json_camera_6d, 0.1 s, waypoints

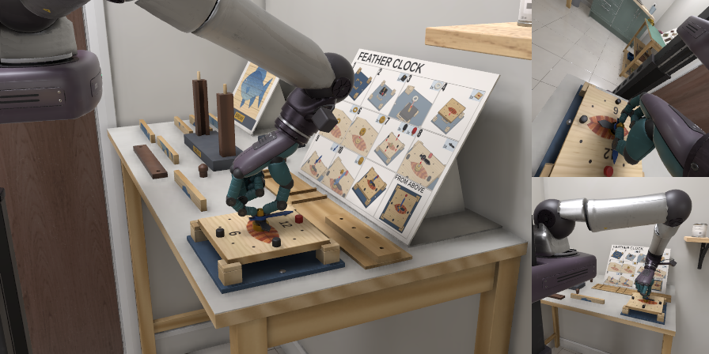R -10 62 896, 3 95 32, -99 7 -10, 2, tips 17 34 106, 19 57 107, 6 45 62, -10 43 56, -22 42 50. Base. Camera 410, -2 -95 -32
{"arm": {"position": [-0.010, 0.062, 0.896], "rotation": [0.121, 0.317, -0.941, -0.992, 0.072, -0.103], "gripper": 0.002, "thumb": [0.017, 0.034, 0.106], "index": [0.019, 0.057, 0.107], "middle": [0.006, 0.045, 0.062], "ring": [-0.010, 0.043, 0.056], "little": [-0.022, 0.042, 0.050]}, "base": [0.000, 0.000, 0.000]}

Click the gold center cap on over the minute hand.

{"arm": {"position": [-0.010, 0.060, 0.896], "rotation": [0.121, 0.313, -0.942, -0.992, 0.069, -0.105], "gripper": 0.000, "thumb": [0.018, 0.043, 0.102], "index": [0.020, 0.048, 0.103], "middle": [0.006, 0.044, 0.063], "ring": [-0.010, 0.043, 0.056], "little": [-0.022, 0.042, 0.050]}, "base": [0.000, 0.000, 0.000]}
